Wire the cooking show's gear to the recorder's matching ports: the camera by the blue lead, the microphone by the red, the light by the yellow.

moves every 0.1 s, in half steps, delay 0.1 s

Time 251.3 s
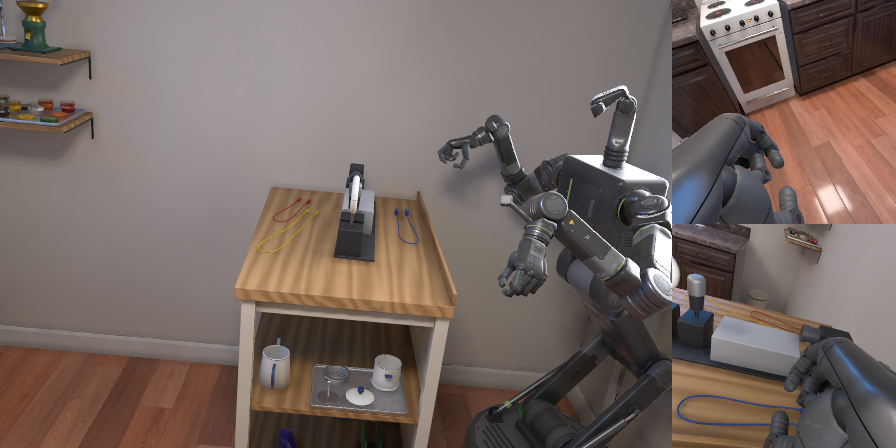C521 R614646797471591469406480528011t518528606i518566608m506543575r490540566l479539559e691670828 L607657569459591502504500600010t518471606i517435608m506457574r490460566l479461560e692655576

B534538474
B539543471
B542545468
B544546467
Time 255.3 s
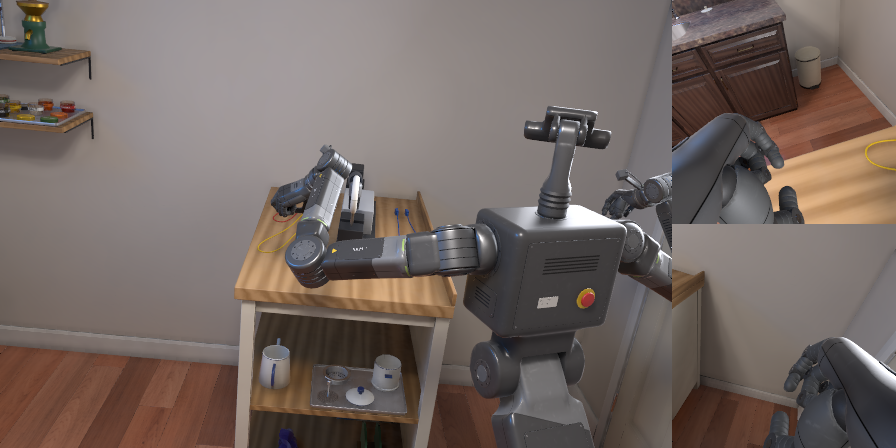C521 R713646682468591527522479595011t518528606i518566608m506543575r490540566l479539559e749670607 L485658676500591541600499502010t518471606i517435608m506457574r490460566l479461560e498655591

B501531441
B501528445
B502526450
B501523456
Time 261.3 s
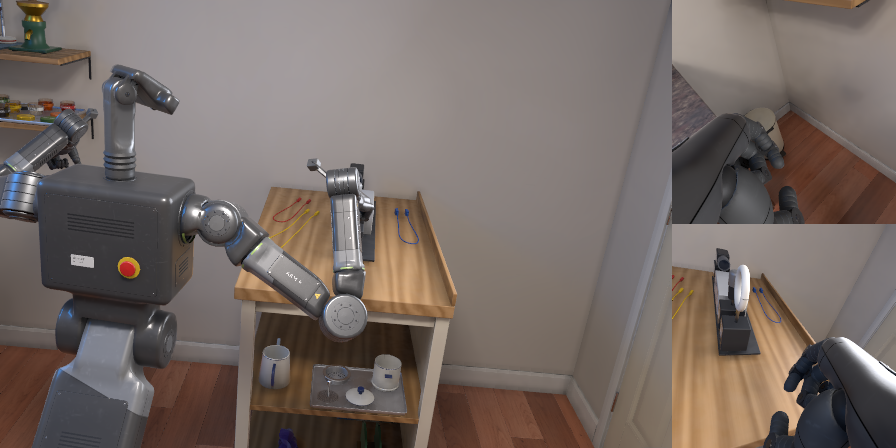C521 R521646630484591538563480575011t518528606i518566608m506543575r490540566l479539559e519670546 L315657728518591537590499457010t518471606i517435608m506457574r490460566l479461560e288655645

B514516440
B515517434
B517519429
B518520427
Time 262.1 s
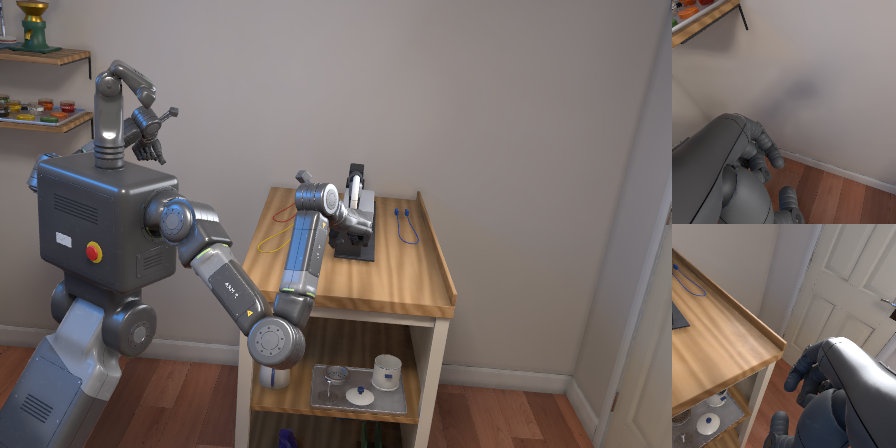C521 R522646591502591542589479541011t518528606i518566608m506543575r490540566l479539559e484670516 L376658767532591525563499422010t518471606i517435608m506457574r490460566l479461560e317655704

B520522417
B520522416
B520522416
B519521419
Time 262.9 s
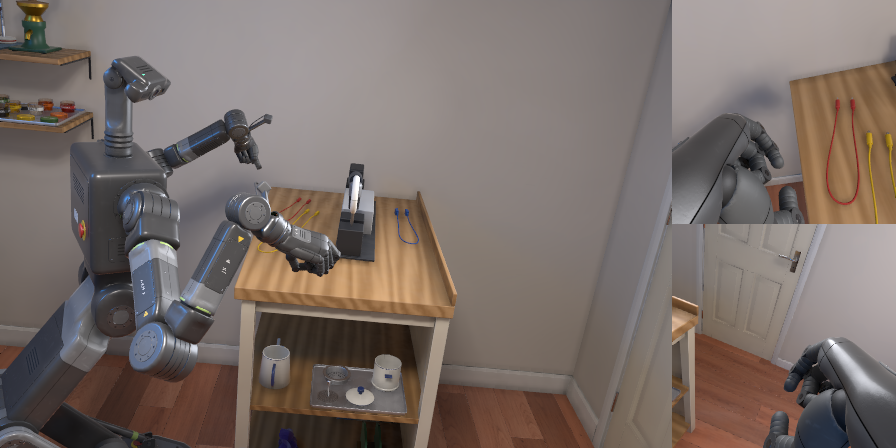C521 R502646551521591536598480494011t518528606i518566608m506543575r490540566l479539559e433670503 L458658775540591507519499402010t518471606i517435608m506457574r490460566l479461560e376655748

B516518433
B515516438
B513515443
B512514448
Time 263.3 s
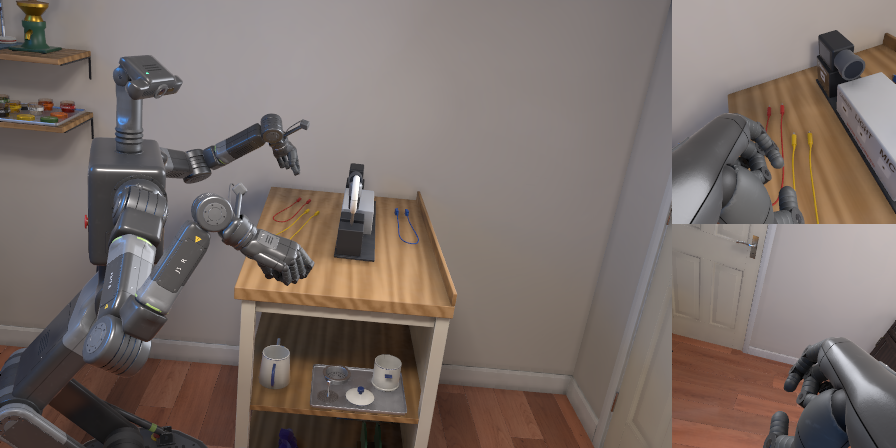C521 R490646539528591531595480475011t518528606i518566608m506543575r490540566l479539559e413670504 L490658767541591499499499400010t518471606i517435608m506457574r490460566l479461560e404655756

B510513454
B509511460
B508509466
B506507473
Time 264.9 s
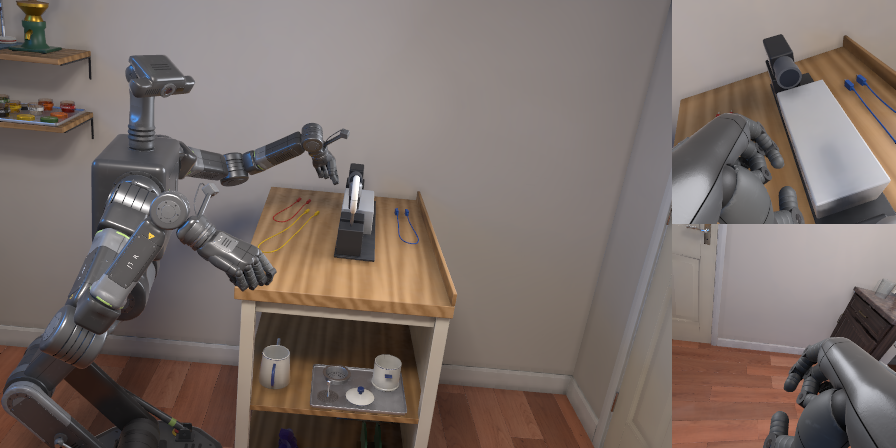C521 R476646532533591526589480459011t518528606i518566608m506543575r490540566l479539559e395671510 L517665774543590499509495401010t518471606i517435608m506457574r490460566l479461560e428656759

R491498509 L504550615495446495500e517498490
R491498509 L499552607495442493500e524496486
R493498507 L493552590499440492500e530498482
R495498505500502500500 L486552569501440494500
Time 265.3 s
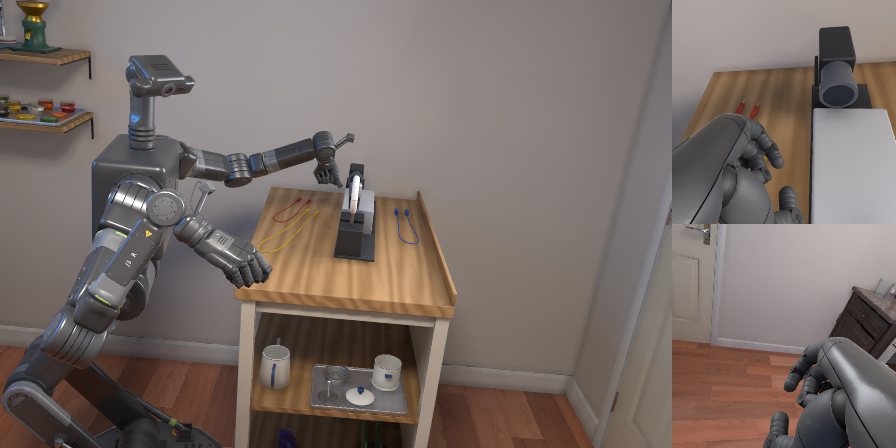C521 R474646534533591526589479459011t518528606i518566608m506543575r490540566l479539559e395671510 L517676796545589513547490412010t518471606i517435608m506457574r490460566l479461560e433656756

L476552546501440496500
R498498500 L469552527504440497500
L466550515506440497500
L467548509504442497500
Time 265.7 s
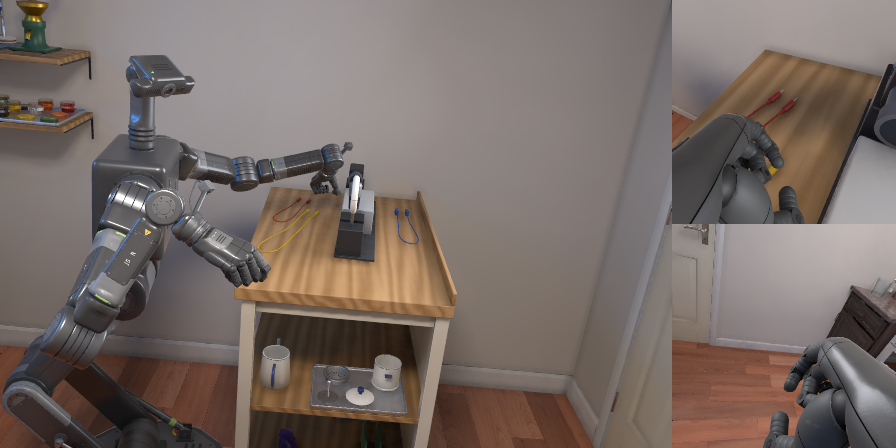C521 R473646534533591525588479458011t518528606i518566608m506543575r490540566l479539559e395671510 L510687804537587533579489439010t518471606i517435608m506457574r490460566l479461560e439657750

L471542508504450499500
L477536507502458500500
L483524507502470500500
L486516504502478500500
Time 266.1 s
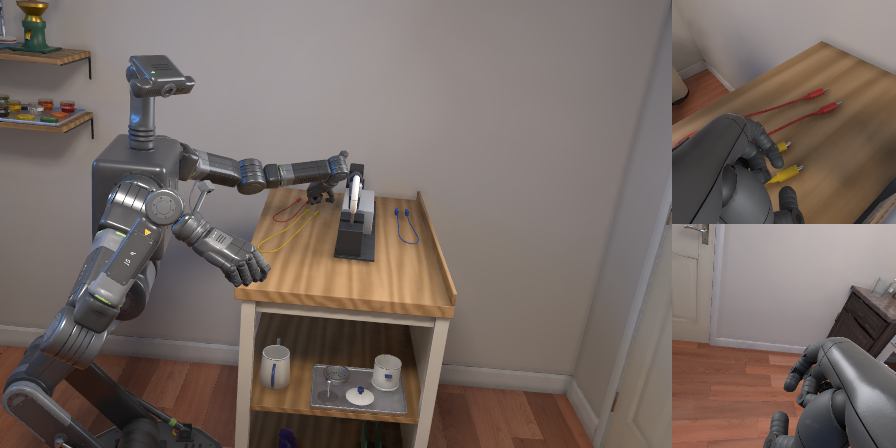C521 R473646534533591525588479458011t518528606i518566608m506543575r490540566l479539559e395671510 L505694807526586544593490466010t518471606i517435608m506457574r490460566l479461560e446656745

L492508501
hold
hold
hold
hold
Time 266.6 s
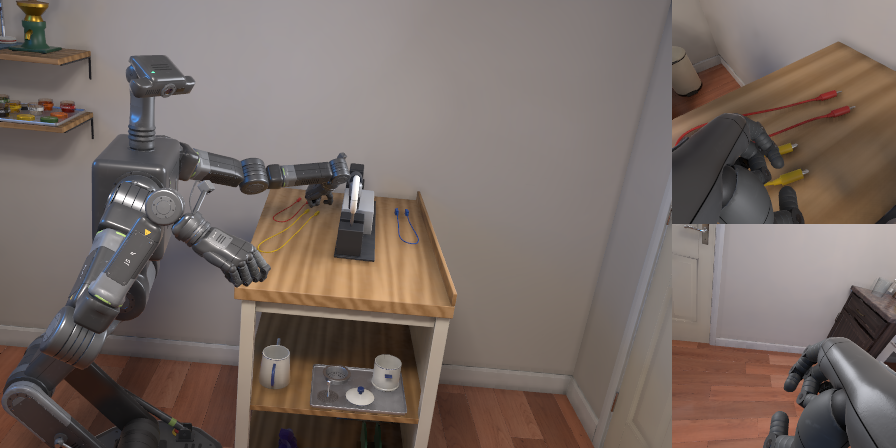C521 R473646534533591525588479458011t518528606i518566608m506543575r490540566l479539559e395671510 L504696807524586546595490470010t518471606i517435608m506457574r490460566l479461560e447655744

L497510505
L493520507
L490532512
L490536512500500502500
L491536509
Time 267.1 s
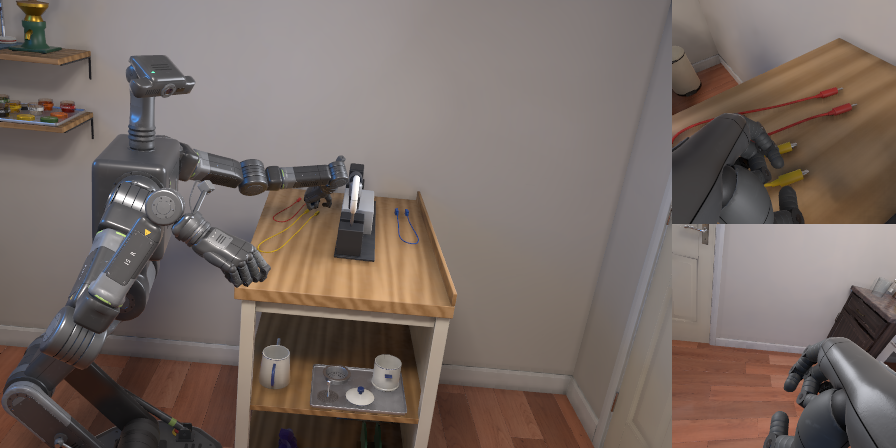C521 R473646534533591525588479458011t518528606i518566608m506543575r490540566l479539559e395671510 L502700808523586546595490470010t518471606i517435608m506457574r490460566l479461560e446657744

L495534505
L498528500
L500520498
L500510500
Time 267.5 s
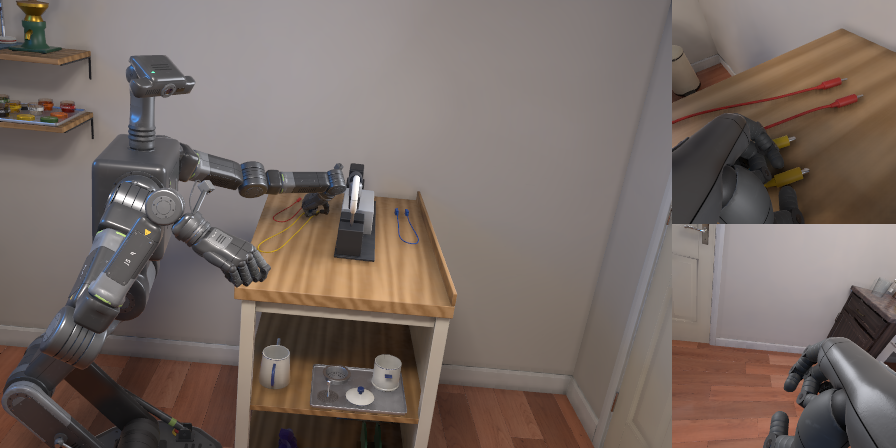C521 R473646534533591525588479458011t518528606i518566608m506543575r490540566l479539559e395671510 L501707809523586546595491470010t518471606i518435608m506457574r490460566l479461560e447658742

hold
hold
Lt500498500i500502500
Lt500495500i501504500
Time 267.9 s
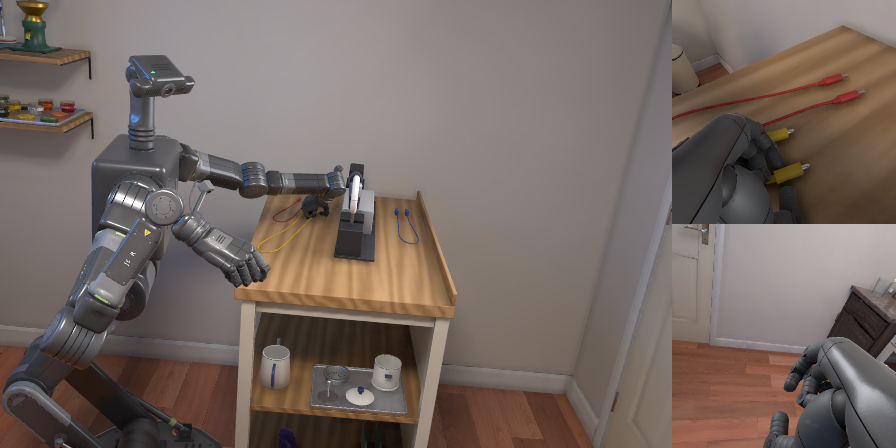C521 R473646534533591525588479458011t518528606i518566608m506543575r490540566l479539559e395671510 L501708809523586546595491470010t518471606i518435607m506457574r490460566l479461560e447658742

hold
Li500504500
Li500504500
Lt500499500i500504500
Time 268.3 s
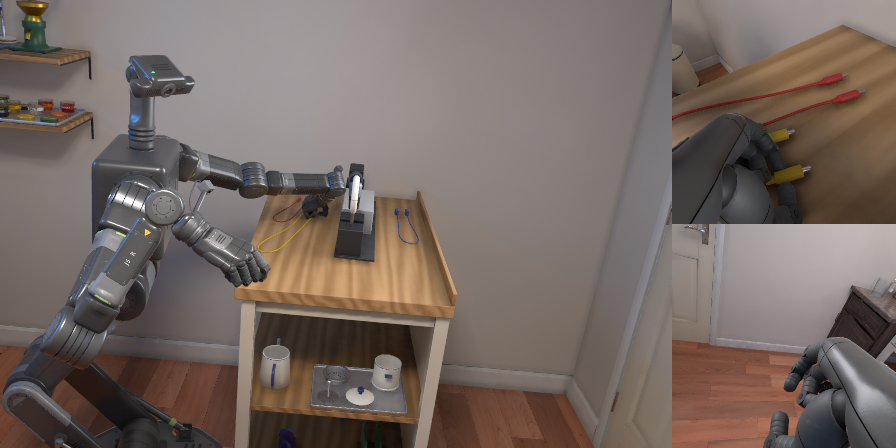C521 R473646534533591525588479458011t518528606i518566608m506543575r490540566l479539559e395671510 L501708809523586546595491470003t518466606i518440607m506457574r490460566l479461560e447658742

Lt500498500i500504500
Lt500502500i500500501
Lt501491495i502509495m500500498r500500498l500500498
Lt503481489i504517489m500500497r500500497
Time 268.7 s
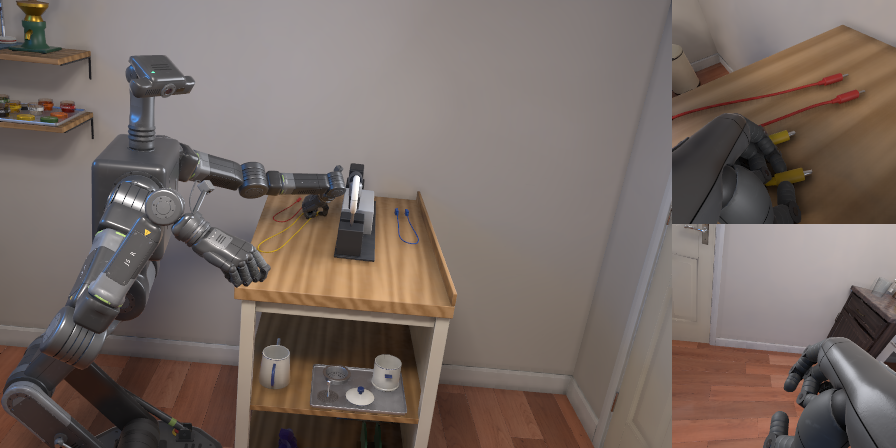C521 R473646534533591525588479458011t518528606i518566608m506543575r490540566l479539559e395671510 L501708809523586546595491470002t517466606i518442608m506457574r490460566l479461560e447658742

L500498500t503475484i505522483m500500497l501500497
L500486500t502479487i504519487m500500497r500500497l501499497
L500474502t502484490i504516490m500500497r500500497
L500462500498508502500t501488493i502513493m500500497r500500497l501499498
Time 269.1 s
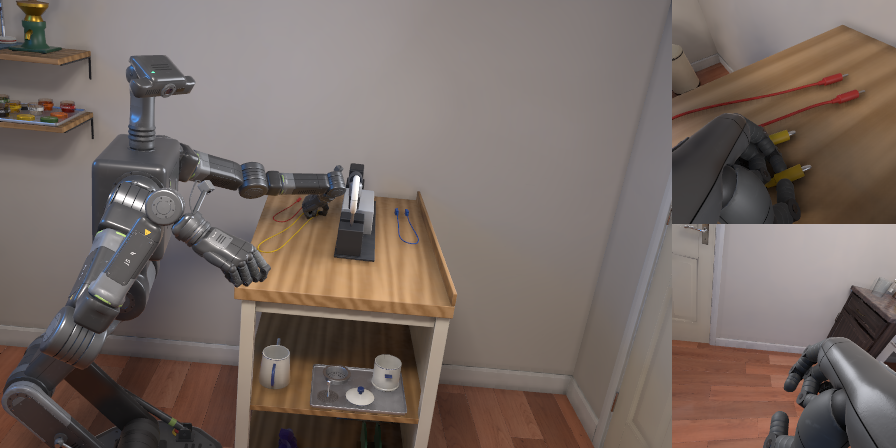C521 R473646534533591525588479458011t518528606i518566608m506543575r490540566l479539559e395671510 L501706809523586546595491470000t518463606i518443608m506457570r490460563l479460556e446658743

L500460498499520504500t501490494i502511493m500500497r500500497l500500498
L497472496499532506500m500500497l500500498e451520539
L499486496497544510500i499511493m500500497r500499497l500500498e443522539
L499494494498552512500t502488493i503512493m500500497l500499498
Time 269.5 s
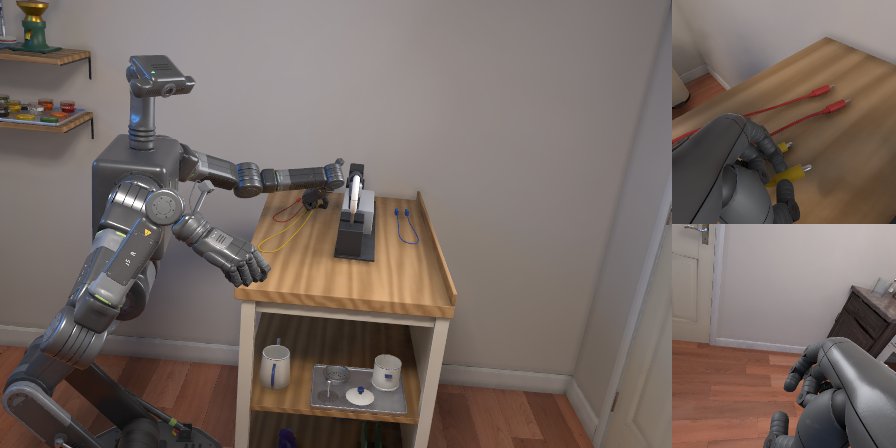C521 R473646534533591525588479458011t518528606i518566608m506543575r490540566l479539559e395671510 L501700808527587541589494455000t518464606i518443608m506457566r490460559l479460554e437662750

L499494494500554512500t501489494i502511494r500499498l500499498
L499492494502554512500m500499498r500499498
L501492494502554514500l500499499
L501492492504554514500m500498499r500499499
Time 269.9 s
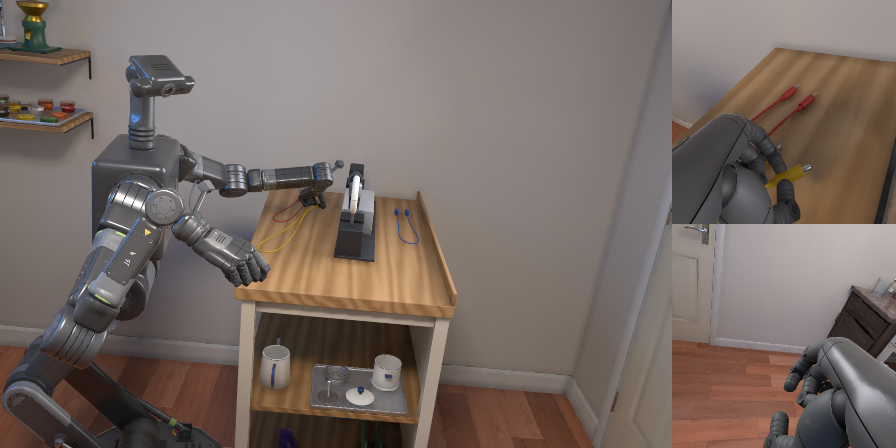C521 R473646534533591525588479458011t518528606i518566608m506543575r490540566l479539559e395671510 L502699807532590529566501424000t518464606i518443608m506456563r490459557l478459552e425665757

L501492492506556511500
L503490492508556511500e444484532
L505490491508554511500e450478530
L508490487510548511500
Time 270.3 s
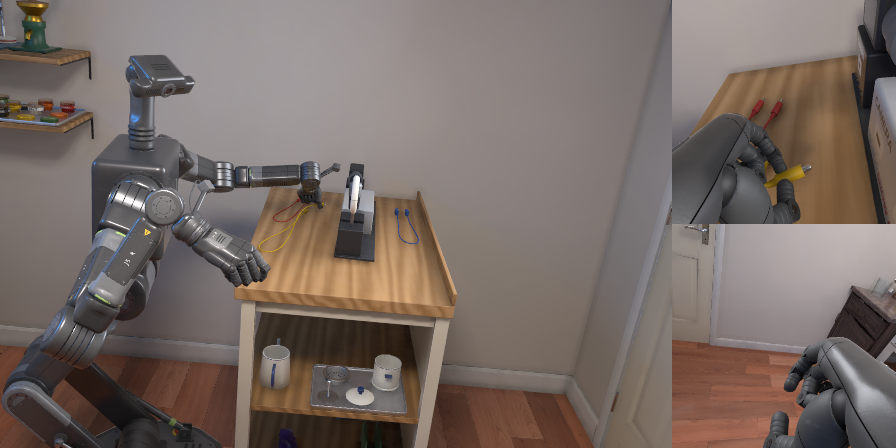C521 R473646534533591525588479458011t518528606i518566608m506543575r490540566l479539559e395671510 L502697805534592521531510405000t518464606i518443608m506455563r490458556l478458551e414662763

L509490480511544508500
L514490470511536506500
R502500500 L513494466511526505500
L514496470508518501500
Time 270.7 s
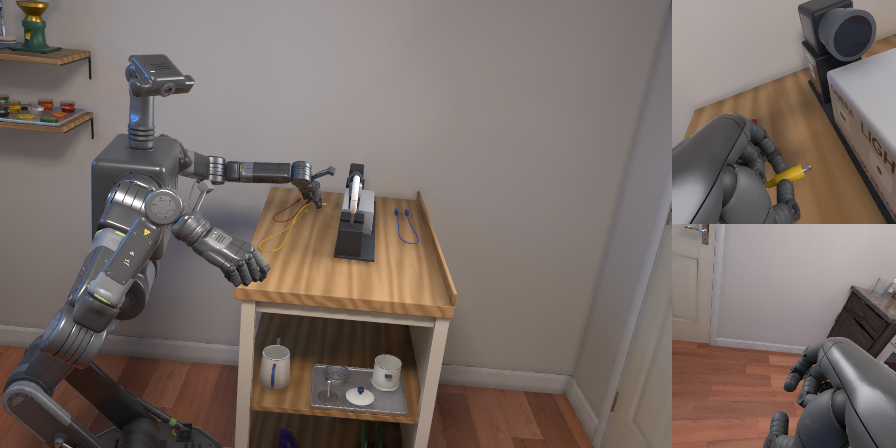C521 R473646534533591525588479458011t518528606i518566608m506543575r490540566l479539559e395671510 L504696801534592518504518402000t518464606i518443608m506455563r490458556l478458551e409660765

L509498478504510501500
L504498487
L503500495500502500500
L502500500
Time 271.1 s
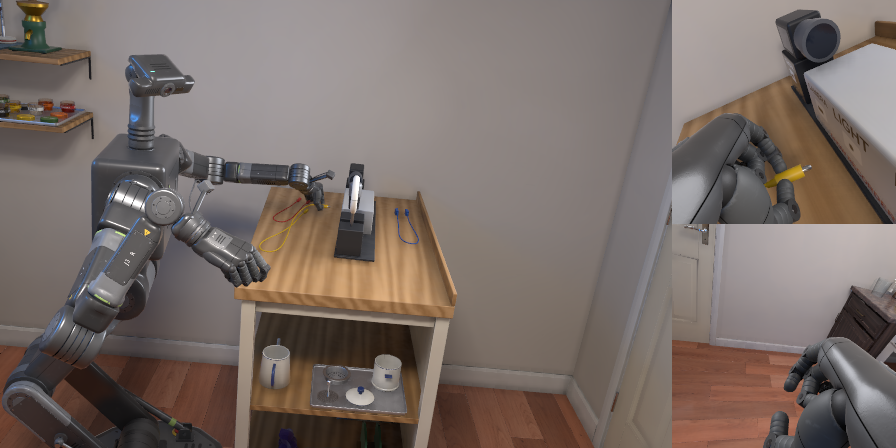C521 R473646534533591525588479458011t518528606i518566608m506543575r490540566l479539559e395671510 L505695796534592519495522402000t518464606i518443608m506455563r490458556l478458551e408660766

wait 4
L502498500
hold
hold
hold
L512498500500498502500
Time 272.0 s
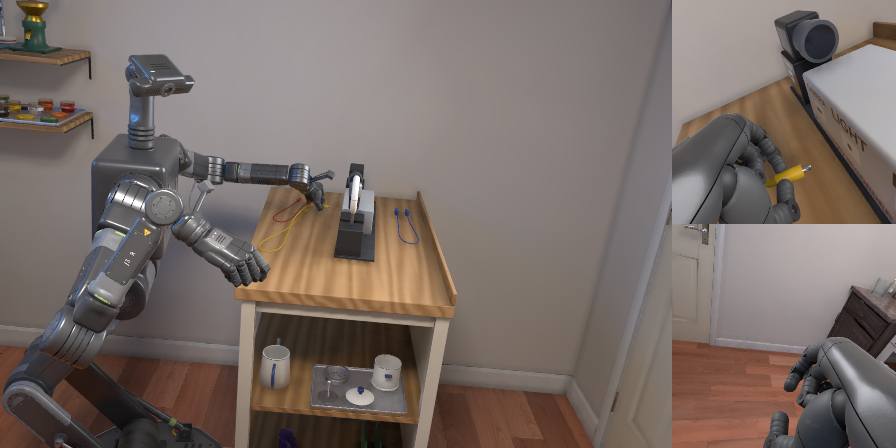C521 R473646534533591525588479458011t518528606i518566608m506543575r490540566l479539559e395671510 L506695796534592518494522403000t518464606i518443608m506455563r490458556l478458551e408660766

L522498501
L530498500500498502500
L530498500500496502500
L530498500500496502500
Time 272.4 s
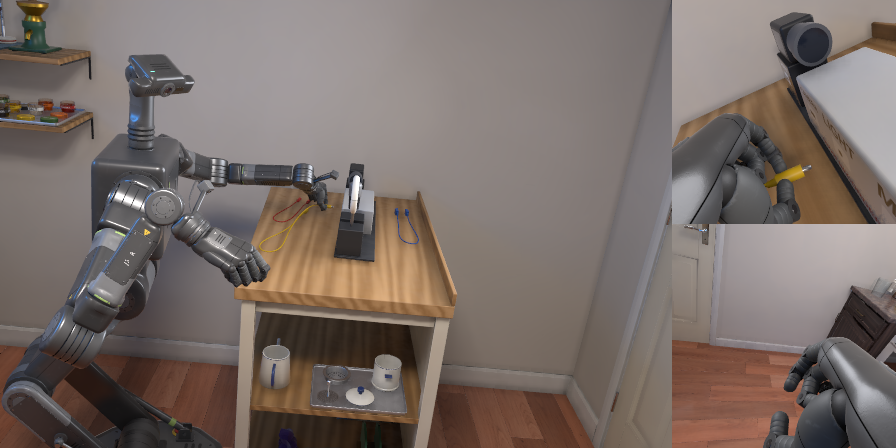C521 R473646534533591525588479458011t518528606i518566608m506543575r490540566l479539559e395671510 L510695796533592519495521402000t518464606i518443608m506455563r490458556l478458551e415662763

L526498498
L522498499
L518498499
L514500500
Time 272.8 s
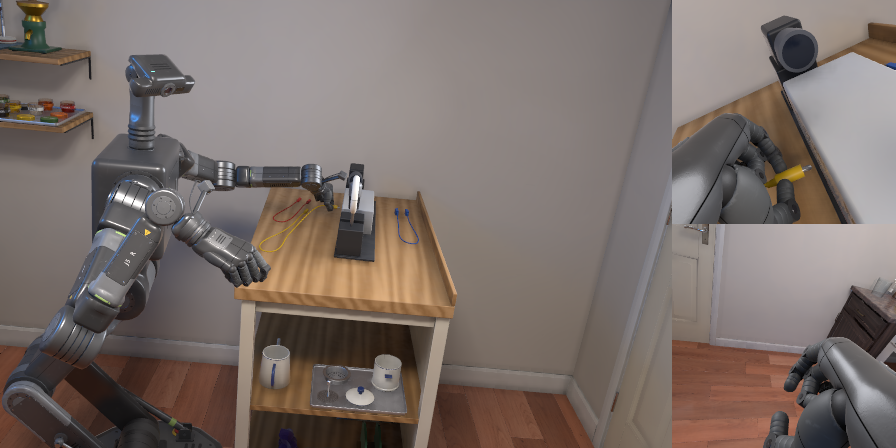C521 R473646534533591525588479458011t518528606i518566608m506543575r490540566l479539559e395671510 L515695796532593519497522402000t518464606i518443608m506455563r490458556l478458551e420663760

L512500498
L512498500
L512498500
Lt503487492i503514491r499499500
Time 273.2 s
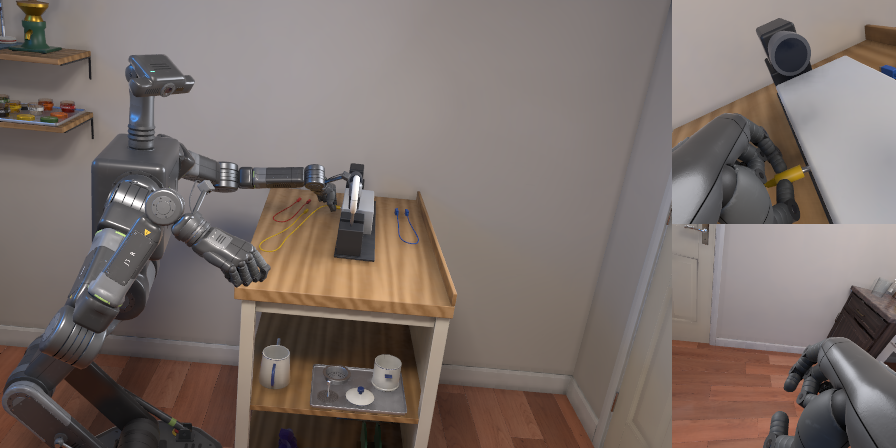C521 R473646534533591525588479458011t518528606i518566608m506543575r490540566l479539559e395671510 L517695796532593519497522402000t517464606i518443608m506455563r490458556l478458551e422663759

Lt504484490i504516489
Lt504482488i504518487
L506500499t504479486i505520485
Lt504477484i505522483
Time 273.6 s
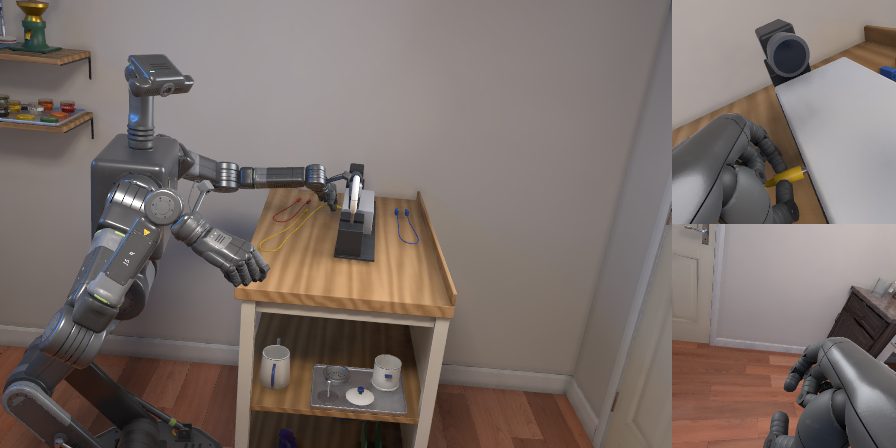C521 R473646534533591525588479458011t518528606i518566608m506543575r490540566l479539559e395671510 L517695796532593520497522402000t517464606i518443608m506455563r490457556l478458551e422663759

L508500499500498500500t505476483i506523482
L514500498500494500500
L520500497500490498500
L524500497500490498500
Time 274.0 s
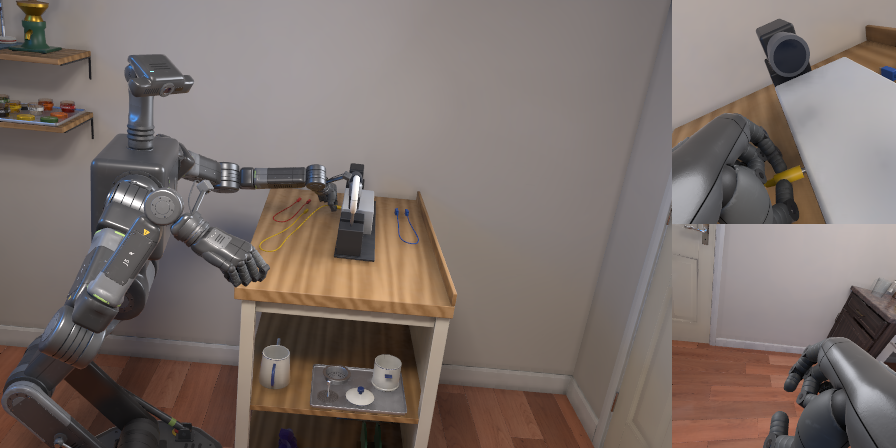C521 R473646534533591525588479458011t518528606i518566608m506543575r490540566l479539559e395671510 L518695795531593521500522402000t516464606i518443608m506455563r490457556l478458551e425664757

L526500496502490498500
L524500497502490498500
L523498495499494496500
L524498497
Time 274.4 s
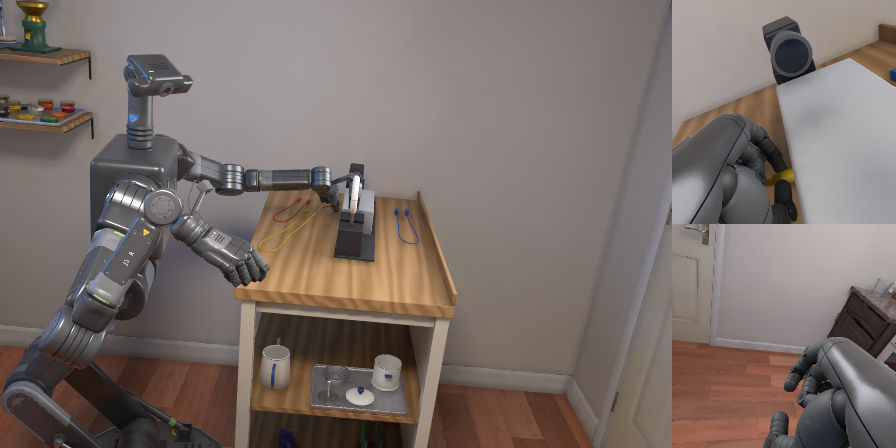C521 R473646534533591525588479458011t518528606i518566608m506543575r490540566l479539559e395671510 L519695795531592524507522403000t515463606i518443608m506455563r490457556l478458551e428664755

L522498497500500498500
hold
hold
L512500498t504488493i503513492
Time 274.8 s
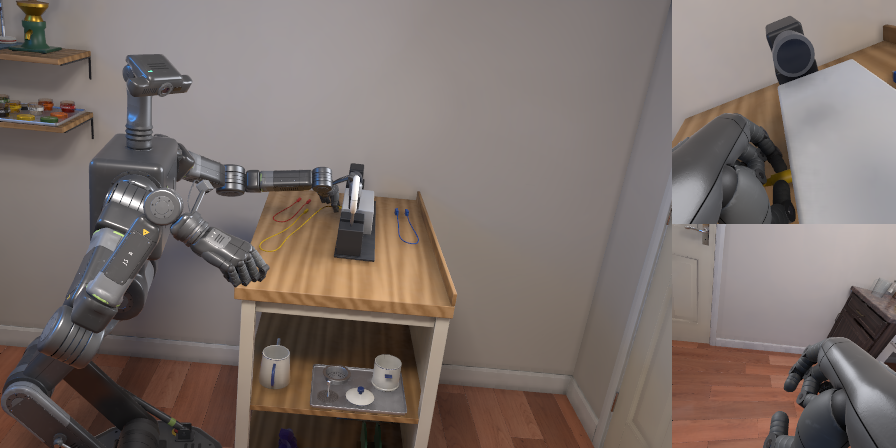C521 R473646534533591525588479458011t518528606i518566608m506543575r490540566l479539559e395671510 L520695795531592524508522403000t514463605i518443608m506455563r490457556l478458551e429664754

L504500499t501500500i500501500
L504500499t500501500i500499500
L504498497498500500500t500502500i500498500
L495484495t501503500i500498500e494490511
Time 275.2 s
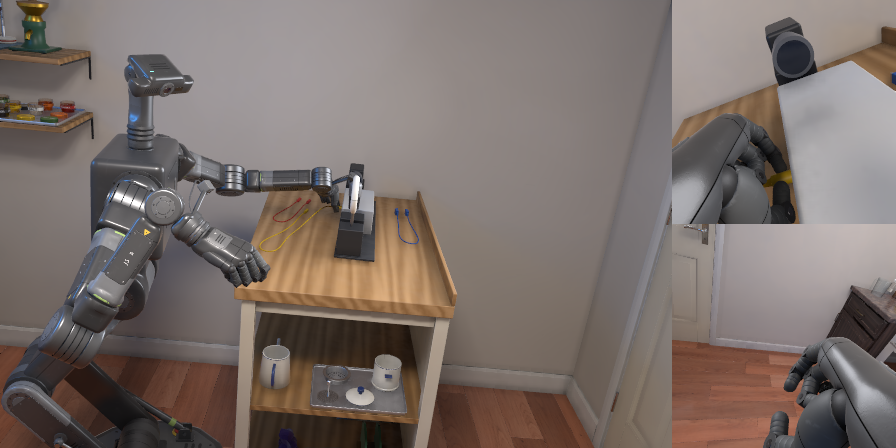C521 R473646534533591525588479458011t518528606i518566608m506543575r490540566l479539559e395671510 L520695795532592524508522403001t514464605i518441609m506455563r490457556l478458551e428664755

L481466493t500503500i500498499
R502498500 L467444495500496500500t501507502i499494499m500501504r500501502l501502502
R508498499500498500500 L458428500498490498500t502505501m500502507r500502506l500501503
R520500499500494500500 L454414519495476495500t503504501i500496500m500502507r500501505l501502505
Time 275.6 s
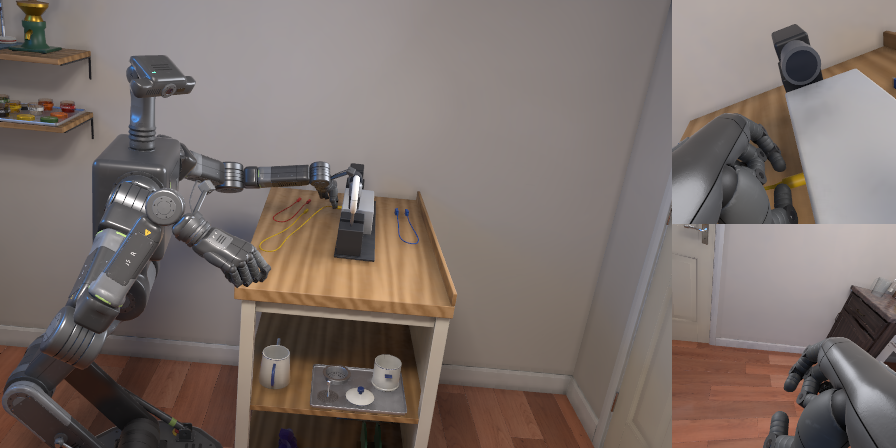C521 R474646534533591525588479458011t518528606i518566608m506543575r490540566l479539559e395671510 L516687794532592524510522403009t514469606i518436608m506455565r490458557l478459552e424661759

R530500500502492500500 L451416537493464491500m500500506l500501504
R538500500502492500500 L450454544490454489500i500501500m500500505r500500502
R538500500500494500500 L451502541490450487500r500500502l500500502
R535500501500494498500 L458552530492448487500e501514494
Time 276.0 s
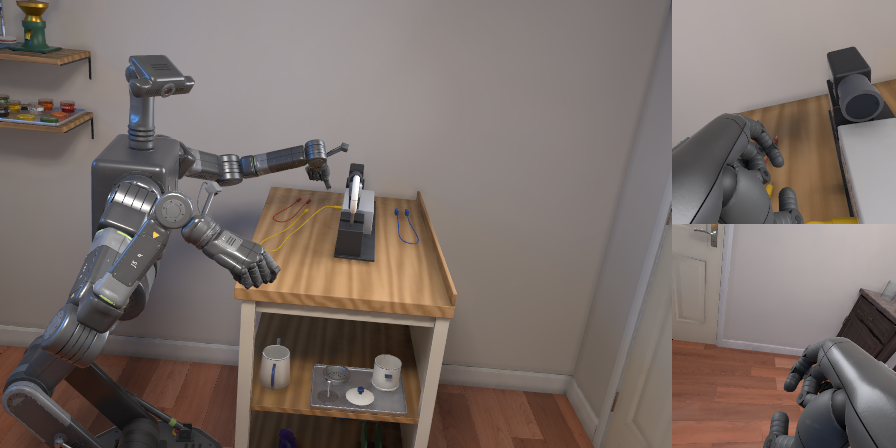C521 R480646534532591528591480463011t518528606i518566608m506543575r490540566l479539559e397668508 L505674801531591527537514408011t517472607i518434608m506457573r490459562l478460557e424658761

R530500500500494498500 L461582524496448486500r500500502l501500502
R524500499500494500500 L468586517498448486500r500500502
R518500499500496500500 L476572514498452486500
R514500500 L481550509498456486500r500501501l500500501
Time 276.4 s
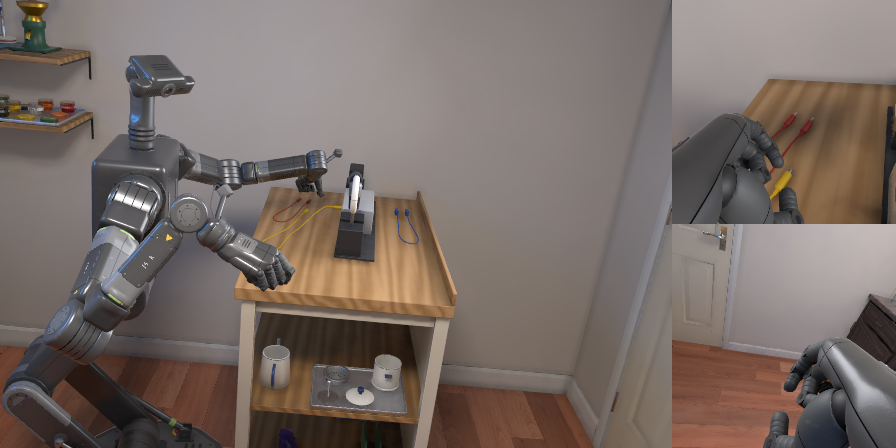C521 R486646534531591529592480467011t518528606i518566608m506543575r490540566l479539559e399665507 L497689806530589535569506427011t517472607i517435608m506457574r490459565l479460559e425664757

R508500499 L487534506499464490500
R504498499500498500500 L493520505501474492500r500501501
R504498499 L494514503501482494500
hold
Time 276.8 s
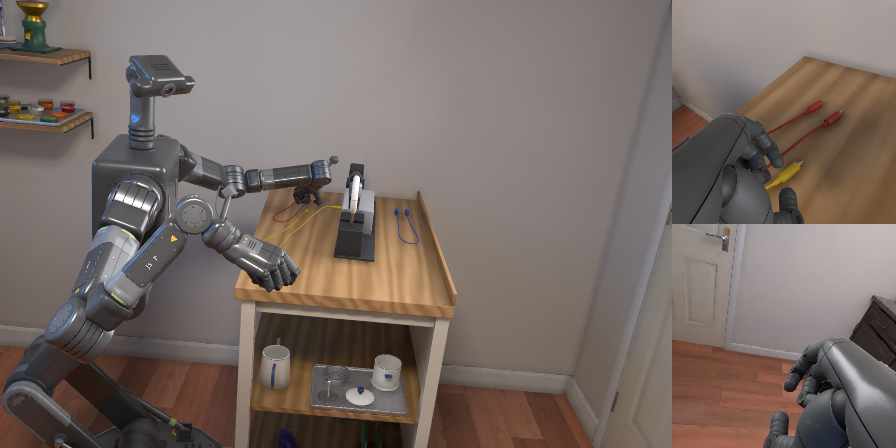C521 R487646534530591529593479468011t518528606i518566608m506543575r490540566l479539559e400665507 L495696808527587542584500445011t517472607i517435608m506457574r490460566l478461559e429666754

L498502500500496500500
hold
hold
hold
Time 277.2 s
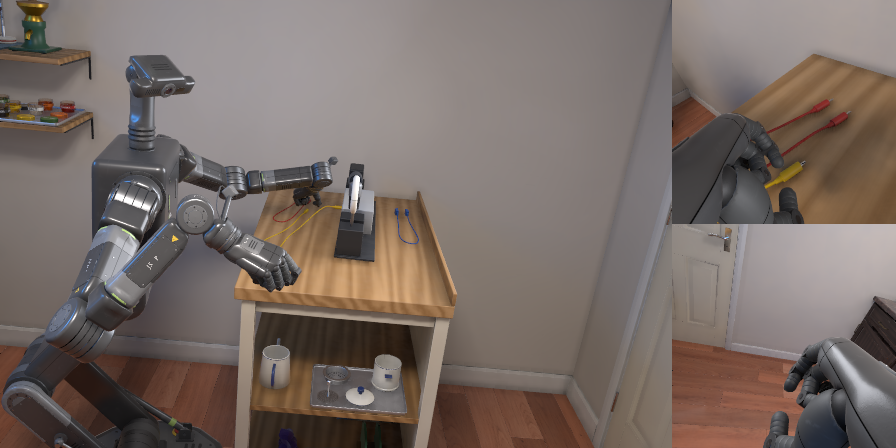C521 R488646534530591529593479468011t518528606i518566608m506543575r490540566l479539559e400665507 L494697808526587543585500448011t517472607i517435608m506457574r490460566l478460560e429666754

L495506507
L490516516
L483528523
L483532523498500500500
L486534518
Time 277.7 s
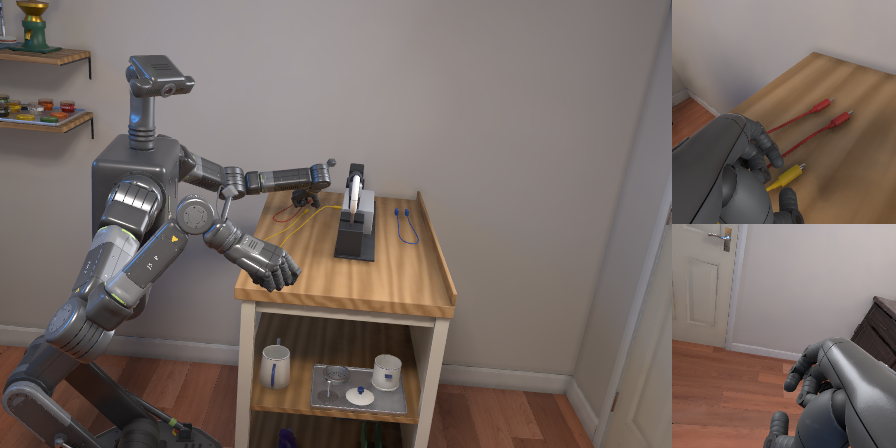C521 R488646534530591529593479468011t518528606i518566608m506543575r490540566l479539559e400665507 L492701811526587542585500448011t517472607i517435608m506457574r490460566l478460560e427667754

L492534511
L499528504
L498522500
hold
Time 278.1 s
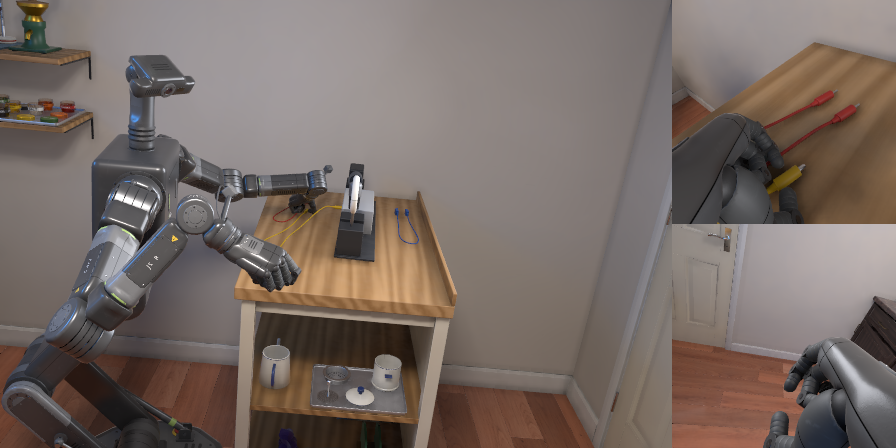C521 R488646534530591529593479468011t518528606i518566608m506543575r490540566l479539559e400665507 L491708813526587542585499448011t517472607i517435608m506457574r490460566l478460560e426669754

L500504500
hold
hold
Lt500497500i500503500
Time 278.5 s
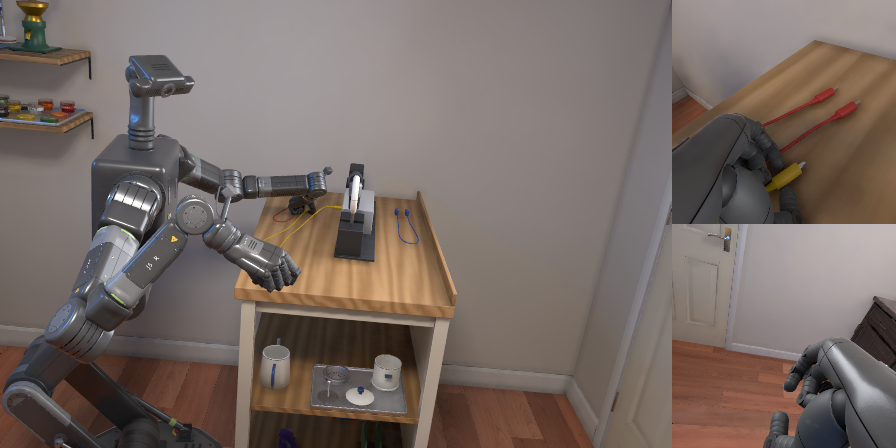C521 R487646534530591530593479468011t518528606i518566608m506543575r490540566l479539559e400665507 L490708813526587542585500448011t517472606i518435608m506457574r490460566l478460560e426669754

Lt500495500i500505500
hold
Li501505500
Lt500498500i501505500
Li501505500
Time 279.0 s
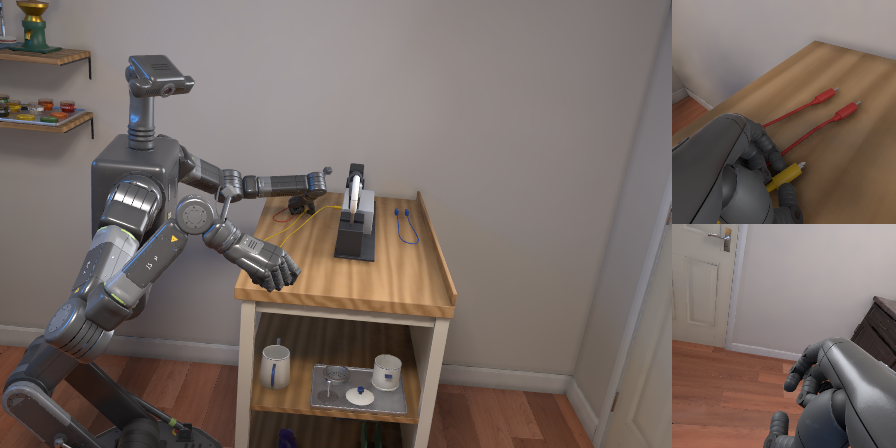C521 R487646534530591529593479468011t518528606i518566608m506543575r490540566l479539559e400665507 L490708813526587542585500448004t518467606i518439608m506457574r490460566l478460560e426669754

Lt500498500i500503500
Lt500497498i500505497r500500499
L502504500500500500500t501486492i502515491m500500498r500500497l501500498
Lt503478485i505522484m500500497
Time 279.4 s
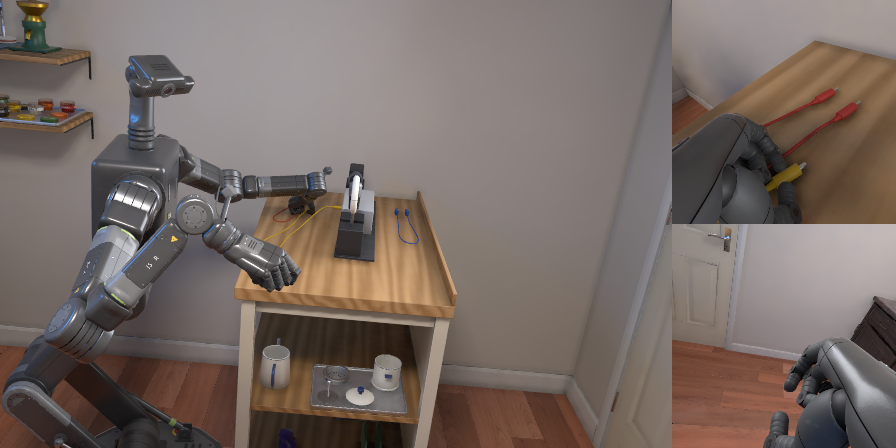C521 R487646534530591529593479468011t518528606i518566608m506543575r490540566l479539559e400665507 L490708813526587542585500448002t518466606i518442608m506457574r490460566l478460559e426669754

L504500497t503477485i504523483m500500497r500500497l501500497
L502490498t504477485m500500497r500500497
L500476498m500500497l501500498
L495462497497506494500t504478486i504522484m500500497r500500497l500500498e475488522
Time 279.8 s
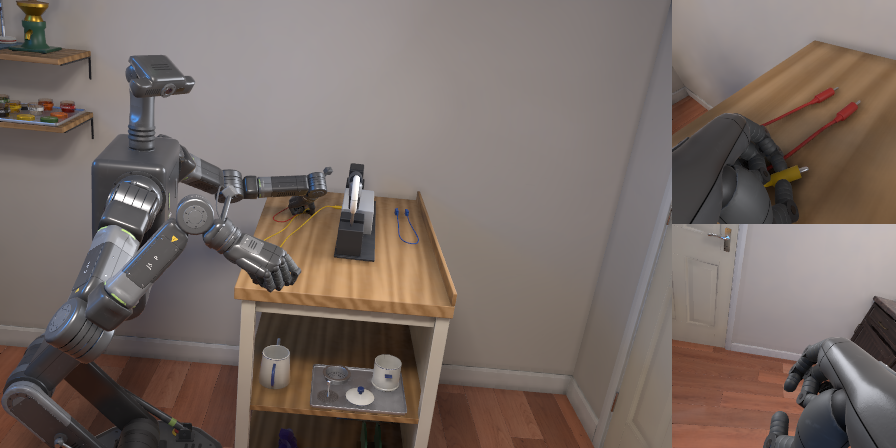C521 R488646534530591529593479468011t518528606i518566608m506543575r490540566l479539559e400665507 L490707813526587542585500448000t516463605i519443607m506457570r490460562l479460556e426669754

L489458494492516489500t504482489i504519487m500500497l500500498
L478468487488528484500t503486492i503515491m500500497r500499497l500500498
L471480478483536478500t502489494i502513493m500500497r500499497l500499498
L467486466476540475500m500500497l500499498
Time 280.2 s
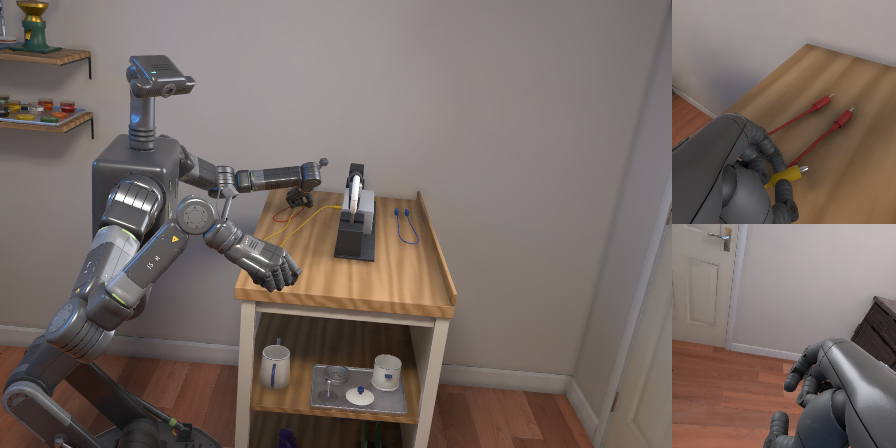C521 R488646534530591529593480468011t518528606i518566608m506543575r490540566l479539559e400665507 L488700810539586532577489437000t517463605i518443608m506457566r490460559l479460554e411668762

L469488454472542476500t503486492i503516491r500499498l500499498
L471490440466542477500t503483490i502518488m500499498
L476494429465540479500t504480488i503520486r500499499l500499499
L478496418461538481500t504478485i504521483m500498499r500498499
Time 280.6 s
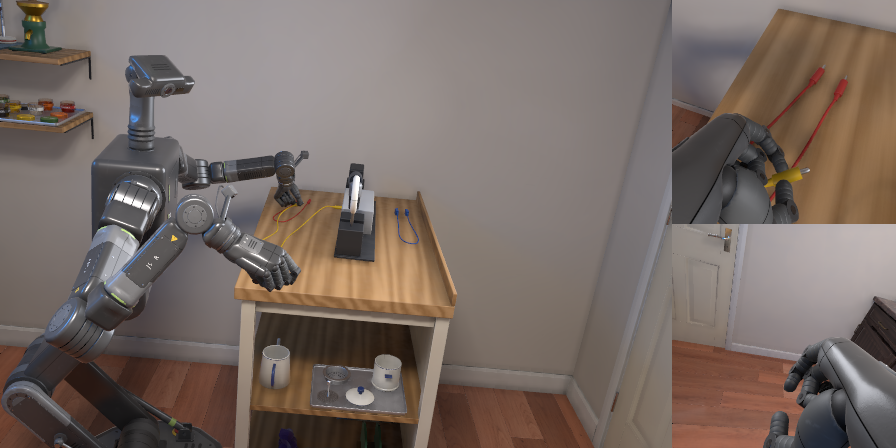C521 R487646534530591529593479468011t518528606i518566608m506543575r490540566l479539559e400665507 L482698799558581500552463423000t516464606i519443608m506456563r490459557l478459552e389664767

L479496412459538484500t505476483i505523481
L481498410460538486500
L487500407460540486500i505523482e465534479
L502500401458538488500
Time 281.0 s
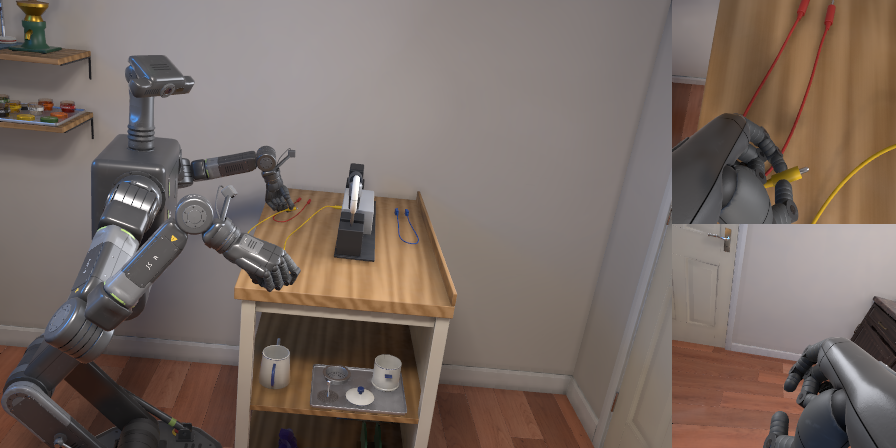C521 R487646534530591529593479468011t518528606i518566608m506543575r490540566l479539559e400665507 L478697779562569462525437426000t516464606i519443608m506455562r490457556l478458551e379669764

L519498394458536490500
L541498391458534492500
L557498393459532494500
L566498396461530496500
